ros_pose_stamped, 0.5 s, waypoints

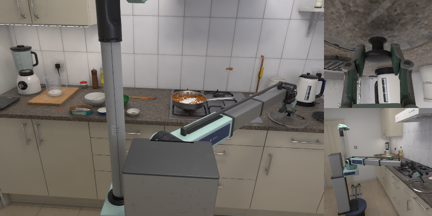R 803 -773 51, 38 -39 -84, 71 70 0, 40. Base. Camera -663 0 692, 91 5 -41, 6 -100 2
pose: {position: {x: 0.8031, y: -0.7732, z: 0.0506}, orientation: {x: 0.371, y: 0.884, z: -0.112, w: 0.263}}
gripper: {position: 0.0400}
base: {forward: 0.0000, left: 0.0000, turn_left: 0.000}

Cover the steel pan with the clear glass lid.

pose: {position: {x: 0.8034, y: -0.7726, z: 0.0957}, orientation: {x: 0.371, y: 0.884, z: -0.111, w: 0.263}}
gripper: {position: 0.0005}
base: {forward: 0.0000, left: 0.0002, turn_left: 0.000}
